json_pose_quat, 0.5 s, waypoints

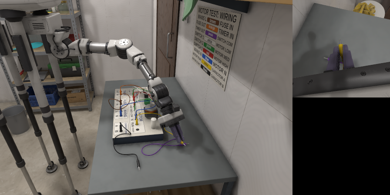R 807 -516 67, 31 -59 -75, -86 -50 5, 10. Base. Camera 595 -1120 636, 9 86 -50, 99 -11 -1
{"arm": {"position": [0.807, -0.516, 0.067], "rotation": [0.196, 0.814, -0.458, 0.298], "gripper": 0.010}, "base": [0.000, 0.000, 0.000]}

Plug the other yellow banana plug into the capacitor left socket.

{"arm": {"position": [0.792, -0.505, 0.125], "rotation": [0.232, 0.920, -0.186, 0.255], "gripper": 0.000}}
